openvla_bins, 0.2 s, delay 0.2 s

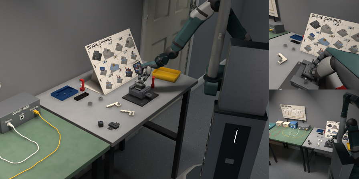R 40 -49 1976, -33 94 9, -77 -33 55, 0, tips 14 39 124, 16 56 125, 7 44 64. Base. Camera 1017, 6 -87 -49

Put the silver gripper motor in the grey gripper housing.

128 126 127 128 128 129 0 128 128 128 128 128 128 128 128 128 128 128 128
